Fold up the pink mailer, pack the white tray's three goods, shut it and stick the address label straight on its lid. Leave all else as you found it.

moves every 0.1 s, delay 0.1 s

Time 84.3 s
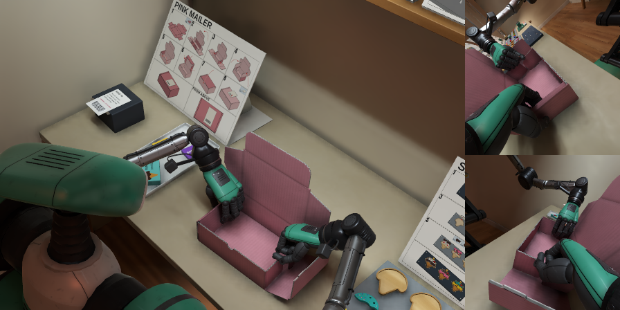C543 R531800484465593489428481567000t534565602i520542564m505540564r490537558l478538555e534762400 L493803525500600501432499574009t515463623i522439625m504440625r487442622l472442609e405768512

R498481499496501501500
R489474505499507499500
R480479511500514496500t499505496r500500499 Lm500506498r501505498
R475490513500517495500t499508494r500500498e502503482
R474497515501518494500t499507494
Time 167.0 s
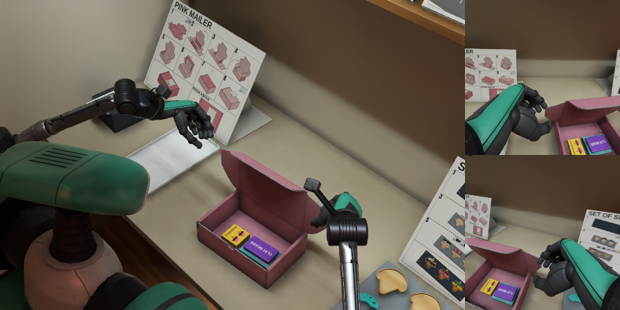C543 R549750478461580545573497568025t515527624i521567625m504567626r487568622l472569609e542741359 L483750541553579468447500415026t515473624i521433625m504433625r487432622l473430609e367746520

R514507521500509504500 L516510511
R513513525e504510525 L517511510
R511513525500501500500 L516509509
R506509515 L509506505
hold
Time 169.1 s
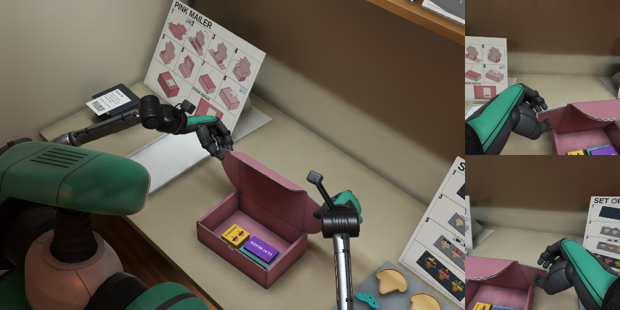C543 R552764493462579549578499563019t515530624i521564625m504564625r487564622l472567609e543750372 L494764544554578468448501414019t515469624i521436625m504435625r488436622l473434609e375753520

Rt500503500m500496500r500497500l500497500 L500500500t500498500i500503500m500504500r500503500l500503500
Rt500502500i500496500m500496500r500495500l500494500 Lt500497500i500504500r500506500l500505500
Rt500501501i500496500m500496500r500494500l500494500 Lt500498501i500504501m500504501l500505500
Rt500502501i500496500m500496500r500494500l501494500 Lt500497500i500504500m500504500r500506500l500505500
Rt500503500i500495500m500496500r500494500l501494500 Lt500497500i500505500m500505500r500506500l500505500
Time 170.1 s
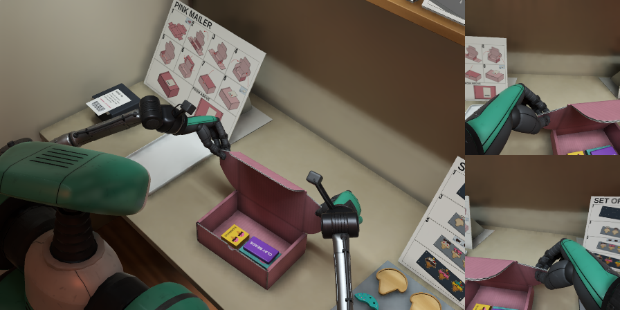C543 R552764493462579549578499562001t515537625i521552626m504554626r487551622l472553610e543750372 L494764544554578468448501414001t515462625i521447626m503445626r488449621l473446609e375753520

Rt501511496i499497498m500498498 Lt501489496i499505498m501502499r500501500
Rt501511496i500496498r501497499 Lt501488496i499506498r500502499
R499500499500501500500t501511496i500495498m500496498r501496498l500499500 L499500498500498500500t501488496i499506498m500503499l500501500
R494500496500508500500m500496499 L497500494500492500500
R489500492499515500500 L494500489500486500500i500507497
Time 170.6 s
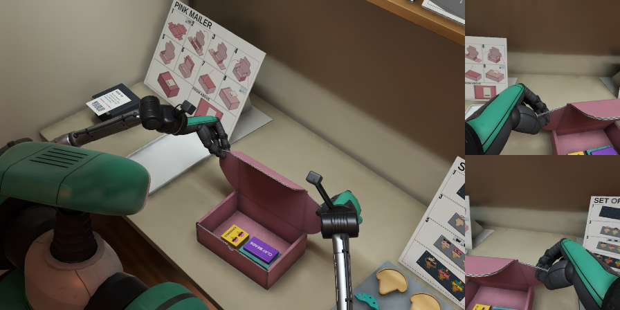C543 R552764493463579550579499561000t515539624i521552625m504554625r487550622l472551610e542750371 L494764543555578470451501413000t515461624i521448626m504446625r487450622l473450609e375753520

R485500491500518501500 L494500485500483500500r501503499
R483500492500518501500 L495500483500482500500
R480500494500518501500 L498500480500482500500
R477500498500518501500 L501500478499482499500
R477500502500518500500 L505500478499482499500
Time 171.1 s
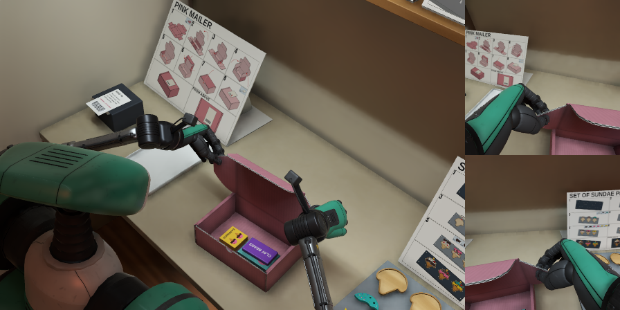C543 R545764489482579559595499531000t515540624i521553625m504554625r487549621l472550610e541753372 L491765536561579489481501402000t515460624i522447626m504446625r488451622l473451609e377757519

R478501505501518500500t501509497r500500501e497511529 L508500479500482499500e530511498
R477502509504517500500 L511501479500483496500
R477503510506514500500t499509497m500501500r500499500 L513502478501486493500t500491497m499500500
R477507504509509497500t497508497m500500499r500499499 L506506477505491490500m500501499
R478512496512505493500 L498511478509496488500
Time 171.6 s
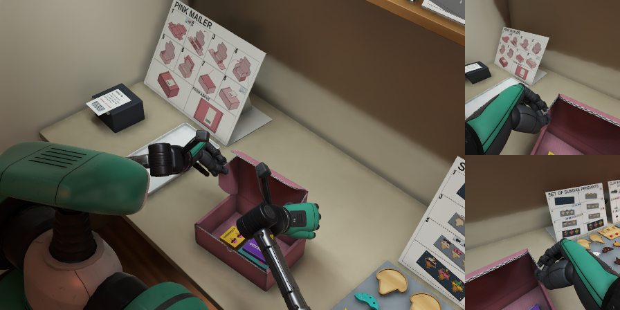C543 R536764491502574567600497500001t519539624i521558627m504552624r488547621l472550610e538760384 L495765527567573511513503401001t519461624i522442627m504448625r488453621l473451609e389764516

R478517491514501490500 L493516479511500488500t495491497
R480521489514498489500t494508497i500487496 L491519480512502488500e475509491
R482524490513497489500e493509475 L492522481512502488500e475508490
R484526491512497489500 L493524483512502488500t494490496e477509488
R486527493513497489500 L494525485513503488500e480509488
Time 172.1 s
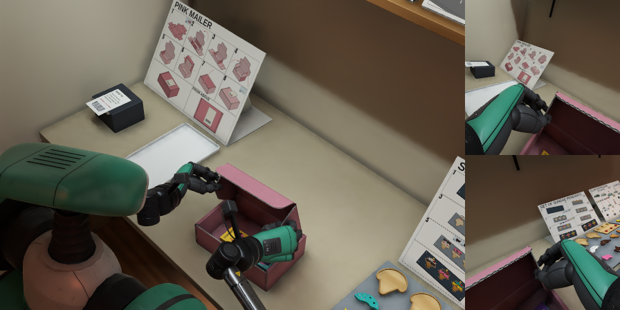C543 R528770485518554582598479492002t519539624i521560627m504551623r488547621l472550610e535765374 L489771519579554528520520404002t519462625i522441627m504449624r488453621l473451609e379769511

R487529493513497489500t493508498m500500501 L495527487513503488500e484509488
R488529494512498488500 L496527488513503488500e490509488
R489527495512498489500 L496525489512503489500
R492519498507497493500 L499517491508503494500
L502507495503502498500
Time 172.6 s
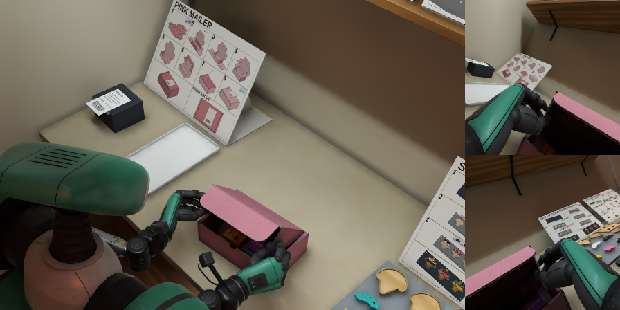C543 R524782480527528592591461485003t517538625i521561628m504551624r488547621l472550610e529771367 L485783514589527537525538411003t517462625i522440628m504449624r488453621l473451609e371774505

Lt496490496
L503500497
R497502502
R499502501t494508496 L501500499
R501502499 L499500501t496493498i499512497
R501502499 L499500501t499498499i500504499
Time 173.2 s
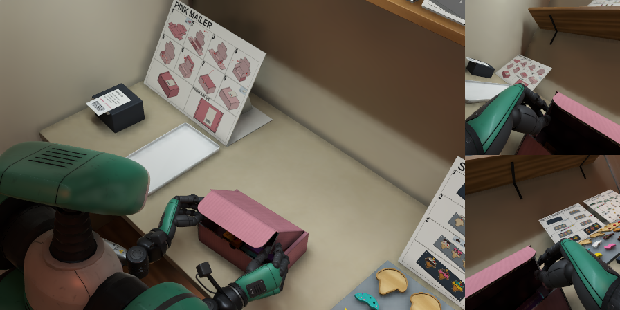C543 R523784479526525593590459485003t517538625i521561628m504551624r488547621l472550610e529772366 L485784514589524538526540412003t517462624i522440628m504449624r488453621l473451609e371774504

Lt501501500i500499500m500499500r500499500l500499500
Lt501501500i500497500m500498500r500498500l500498500
Lt500502500i500497500m500497500r500497500l500497500
Lt500502500i500498500m500497500r500497500l500497500
Lt500505500i500495499m500494501r500493500l500494500
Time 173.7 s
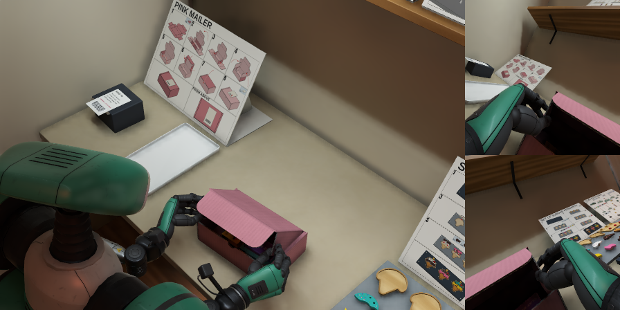C543 R524784479526525593590460486002t515537624i522559627m504551624r488547621l472550610e529771366 L484784514590525537525540412009t517465625i522436628m504446624r488450621l473448609e370773504

Lt499506500i500494498m500491501r500487501l500486500
Lt498504500i500497497m500492501r500489500
Lr499492500
L499500499t499501500i500501499m500497501r499496500l500496500
L490498492i499502499
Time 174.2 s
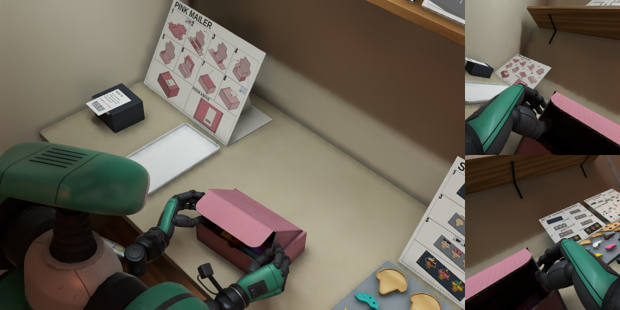C543 R524784479526525593590460486003t515537624i522558627m504551624r488547621l472550610e529771366 L484784514590525536525540412022t516470625i521431625m504436625r488436621l473434609e370773504

L479496487500501501500t499503500i499501499m500497500r500497500l500497500
L470491497500502505500i500501500
Rt497509498 L467487512500504509500t500503500i500499501m500497500r500497500l500497500
L480483525501506512500
L496480533503507514500t500502500i500498501m500498500r500498500l499498500
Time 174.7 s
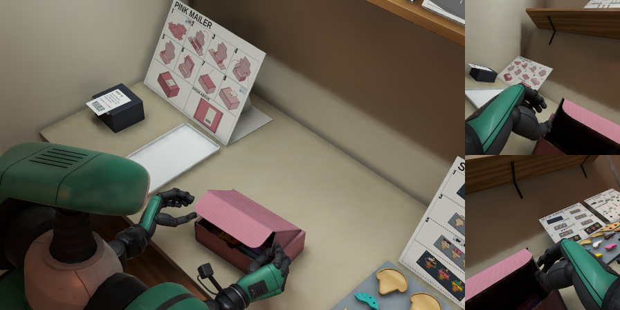C543 R524784479525525593590460486003t515537624i522558627m504551624r488547621l472550610e529771366 L472781513589531533519542411026t515473625i521432625m504433625r487433621l473430609e358764506

L509479534505508515500
L516479530506509516500t500502500i500498500m500498500r500498500l500498500e499471512
L517478521507509516500
L515476512507508515500t500502500m500498500r500498500l500498500
L513475503506508515500t500502500i500499500
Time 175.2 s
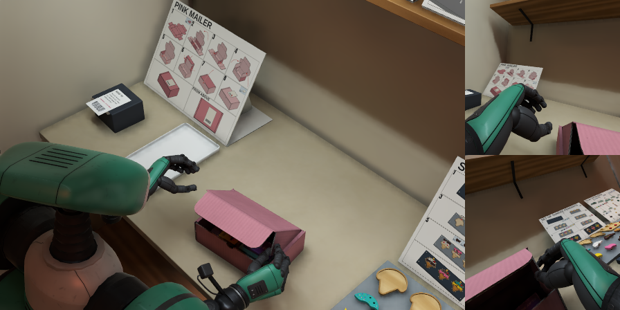C543 R524784479525525593590460486002t515537625i522558627m504551624r488547621l472550610e529771366 L476771528581553524492551414031t515476625i521430625m504430625r487430621l473427609e353745513

L512475496506508515500t500503500i500498500m500498500r500498500l500498500
L512477490506509515500
L513479485506509515500t500502500i500498500m500498500r500498500l500498500
Rt498509497i499487496 L515483479506508515500r500498500
L518487473506509515500t500502500i500498500m500498500r500498500l500498500e533504514
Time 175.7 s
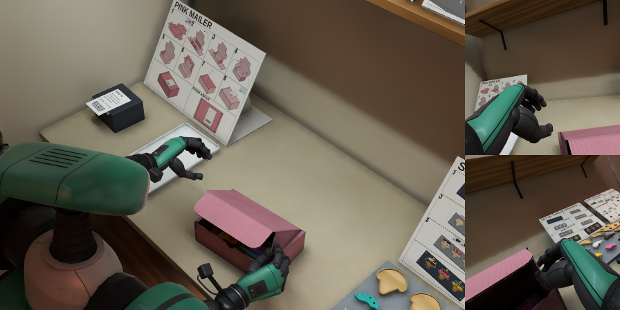C543 R523784479525525593590460486003t515537625i522558627m504551624r488547621l472550610e529771366 L482758525567572519464554424037t515479625i521427625m504428625r487427621l473425609e358741517

L522494465506509515500e545507515
L525500458506508515500t500502500i500498500m500498500r500498500l500498500e556511513
L527503455506508514500e563511508
L527504456506508514500t500502500i500498500m500498500r500498500l500498500e565508504
L528508460505508513500e563504498
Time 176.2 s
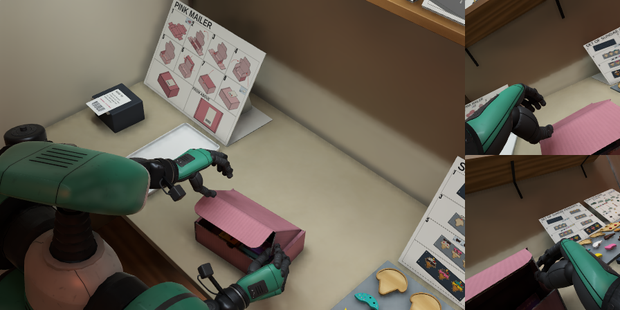C543 R524784479525525593590460486003t516536625i522557627m504551624r488547621l472550610e529771366 L494756506548586519439548437042t515481624i521425625m504425625r487424621l473422609e384746524

L529511467505507512500t501502500i500498500m500498500r500498500l500498500e556502494
L524515479504505509500m500499500e538502493
L516519489502503505500t500501500e520504494
L509520497
L504521502
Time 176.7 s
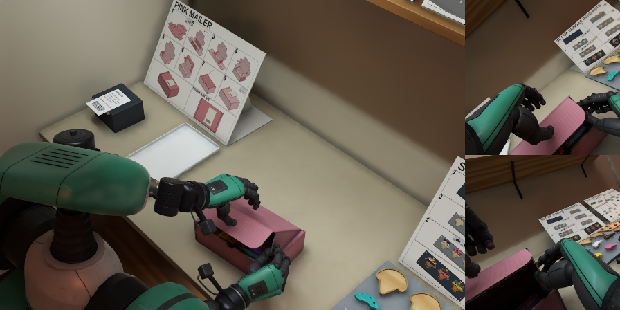C543 R524784479525525593590460486003t516536625i522557627m504551624r488547621l472550610e529771366 L507763491532592522424539447046t515483624i521423625m504423625r487422621l473420609e409748522

L504521506
L505519507500500500500
Rt499511496 L504512505
hold
Lt501501500
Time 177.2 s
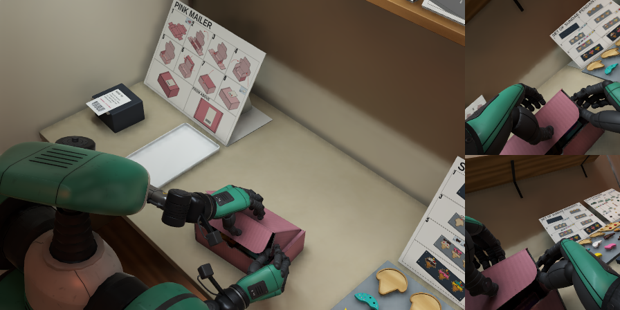C543 R524784479525526593590460487003t515536625i522557627m504551624r488547621l472550610e529771366 L510773492532592521424538448046t515483624i521423625m504423625r487422621l473420609e407752521

hold
Rt499508498i498491497
Rt500503499i499497499
Rt500499500i500501500m500501500l500501500
Rt500499500i501501500m500502500r500502500l500502500
Rt500498500i501502500m500503500r500503500l500503500 Lt500499500
Rt500498500i500502500m500503500r500503500l500503500
Rt500495500i500508500m500507501r500508500l499507500
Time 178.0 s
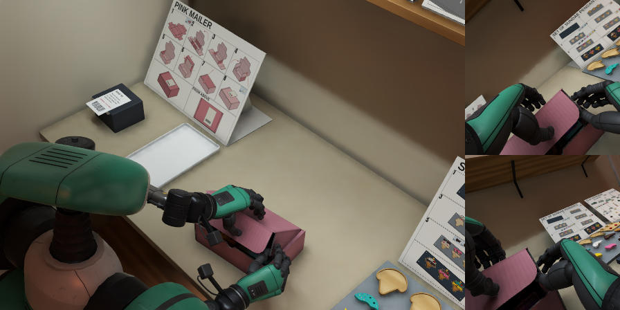C543 R523784479525526593590459487008t516534625i522560627m504554624r488549621l472553610e529771366 L510773493532592521424539448047t515484624i521423625m504423625r487422621l473420609e407752521

Rt500494499i499509498m500509500r500515501l500512500
Rt500497499i499505498m500508500l500509500
Ri499500499m500505501l500507500
R499500498m500503501r500504500l500505500 Lt499499500
R494498488t499499500
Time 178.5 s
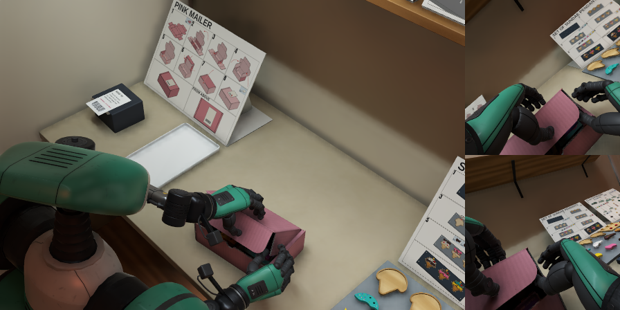C543 R523784479525526593590459487021t516529624i521567626m504564625r488564622l472565610e529771366 L510773493532592521424539447047t515484624i521423625m504423625r487422621l473420609e407752521

R491496477t499498500i500501500m500502500r500503500l501503500
R502491470496498500500i500501500
R517487470491495499500t500498500i500501500m500502500l500502500 Lt499498500
R523487480488492498500r500501500
R521490492487489497500
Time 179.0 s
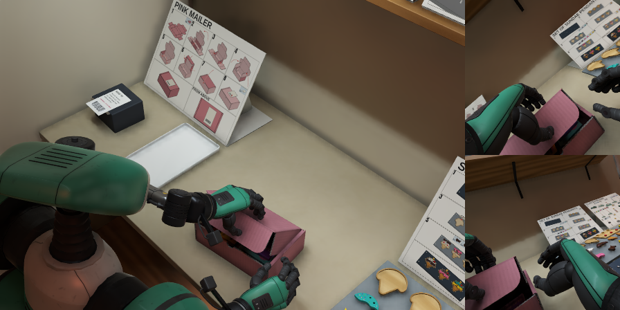C543 R527780466519536591590457498025t515527624i521567626m504567625r488568622l472570610e533756350 L510773493532592521424539448046t515484624i521422625m504423625r487422621l473420609e407752521

R518492501487488496500 L500501501
R516494505487487496500 Lt500499500
R515495508488487496500
R514495509488487496500
R513495510487487496500
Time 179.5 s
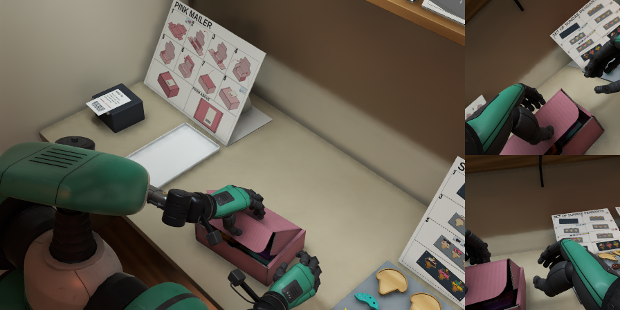C543 R534778468503554584584454527025t515526624i521567626m504567625r488568622l472570610e535741344 L510773493532592521424539447046t515483624i521422625m504423625r487422621l473420609e407752521

R514494510487487496500
R513495510488487496500
R513495510488487496500
R513495511487487496500
R512495511488487495500
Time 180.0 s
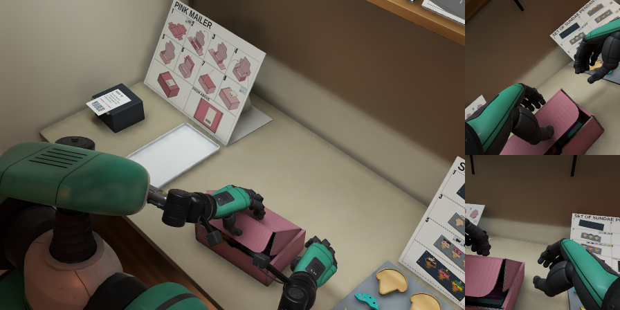C543 R541776473488575565569459560025t515526624i521567626m504567625r488568622l472570610e537734344 L510773493532592521424539447046t515483624i521422625m504423625r487422621l473420609e407752521

R511496511488487495500 Lt499500500
R511496512488487495500
R510497513488486495500
R510498513488486495500
R509498513489485495500e510496524
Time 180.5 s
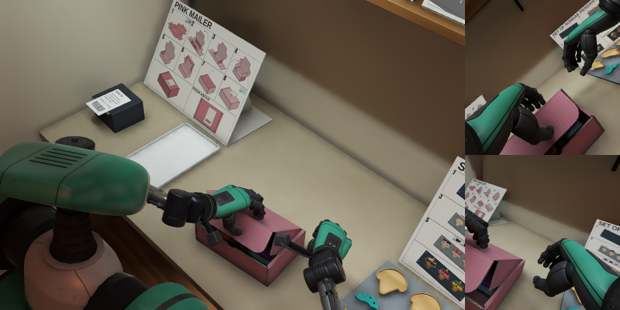C543 R547774479482588543548469582025t515526624i521567626m504567625r488568622l472570610e542733353 L510773493532592521424539447046t515483624i521422625m504423625r487422621l473420609e407752521

R507498514490485494500e510496526
R506499516491485493500
R505501517491485493500
R504501517492485493500
R503502518493484493500
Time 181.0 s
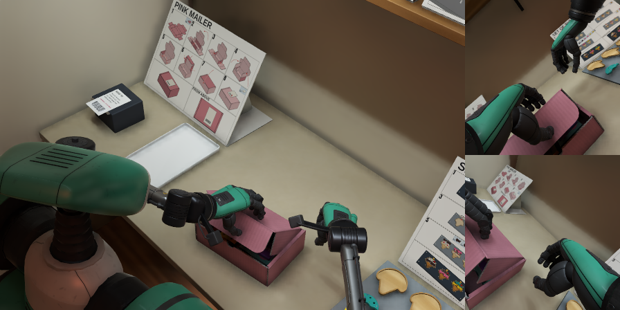C543 R551775487484596522519481596025t515526624i521567626m504567625r488568622l472570610e546733369 L510773493532592521424539447046t515484624i521422625m504423625r487422621l473420609e407752521

R502502519495484493500
R500503520496484493500 Lt500501500
R500504520496483492500 Lt500501500
R499505521497483492500 Lt500499500
R498505521497484492500 Lt500499500
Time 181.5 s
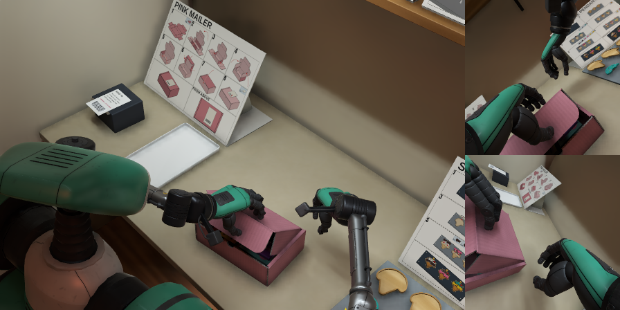C543 R551776496491599511489488599025t515526624i521567626m504567625r488568622l472570610e547734383 L510773493532592521424539447047t515484624i521422625m504423625r487422621l473420609e407752521

R497506521497484492500
R496507521498483492500
R494509521498483493500
R490512521498483493500e490501532
R485516521499483493500e489501530
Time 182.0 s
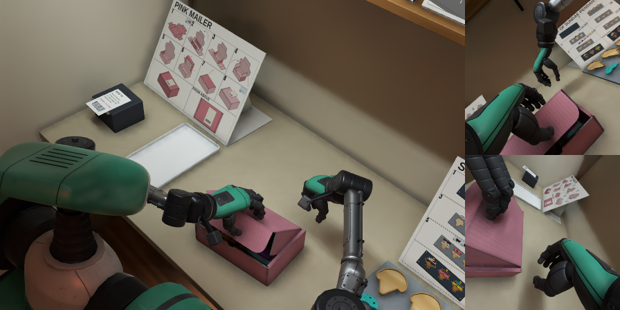C543 R549781507502600505458497591025t515526624i521567626m504567625r488568622l472570610e544736401 L510773493532592521424539447047t515484624i521422625m504423625r487422621l473420609e407752521

R479521521501484494500
R473526519502486496500
R471527516502487497500 Lt500499500
R473525513502489497500
R478518504501493498500
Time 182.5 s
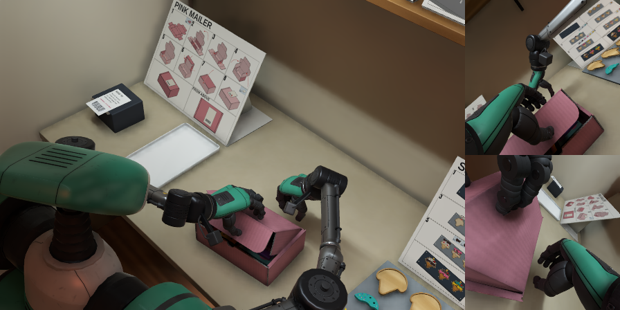C543 R536793518509599508434500575025t515526624i521567626m504567625r488568622l472570610e538740415 L510773493532592521424539447047t515484624i521422625m504423625r487422621l473420609e407752521

R485510494501497499500
R492504493501499500500
hold
Rt502500501 Lt500497500
R499502499 Lt500496500
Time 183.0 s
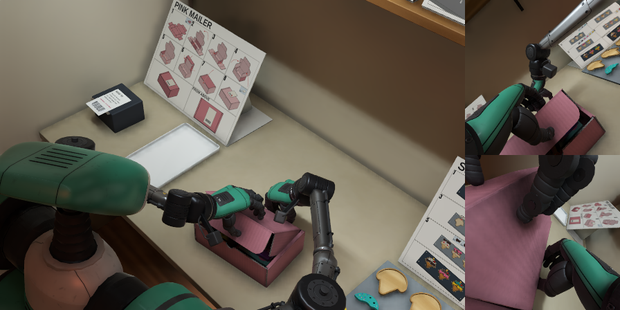C543 R531797517511599510431500572025t513526624i521567626m504567625r488568622l472570610e537743414 L510773493532592521424538447048t515486625i521422625m504423625r487422621l473420609e407752521

Rt503500501
L501500501500500501500t499496500
Rt504500500 L504504504497499505500t499495499
L506507507494497508500
Rt504501500 L508508509493498509500
